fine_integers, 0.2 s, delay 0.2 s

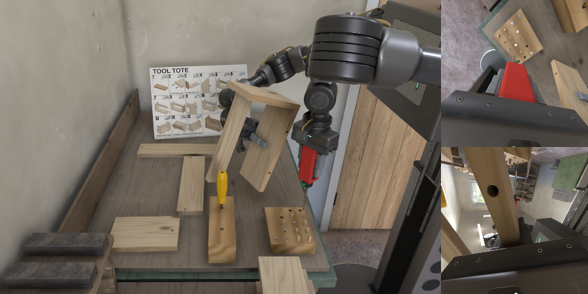R 459 -81 194, -44 90 0, -84 -41 -36, 18. L 379 105 228, -2 -1 -100, 59 -81 0, 42. Base. Camera 663 854 741, -5 -86 -51, -100 6 1
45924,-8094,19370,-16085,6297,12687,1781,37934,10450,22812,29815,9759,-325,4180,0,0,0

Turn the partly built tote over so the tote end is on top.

45669,-8162,19546,-15467,9449,15326,17,37866,10474,22928,29809,9757,-317,3195,1,0,0
